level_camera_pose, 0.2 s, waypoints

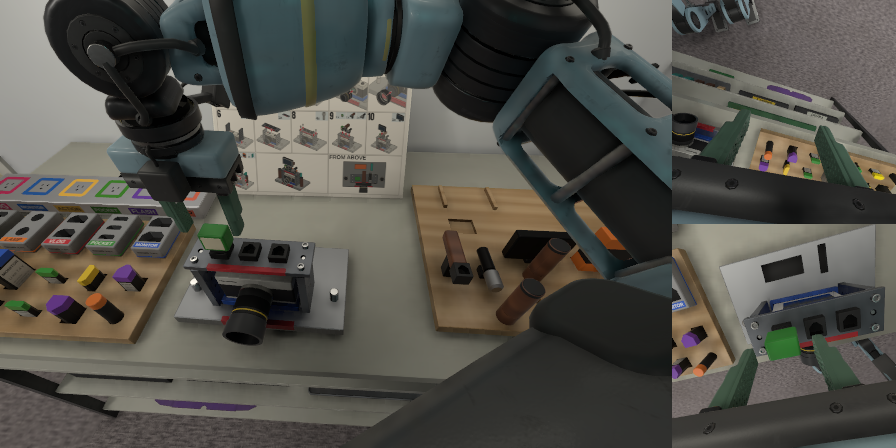R -164 268 256, 0 100 1, 100 1 -8, 60. L -349 191 10, 0 100 0, -100 0 -3, 70. Base. Head -27 47. Camera 462, 0 73 69, 100 0 0
R459567314500600501600501492060 L413548253500600500400500497070 B500500500 E500500

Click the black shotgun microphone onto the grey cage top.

R466561314500600501600500492060 L413548252
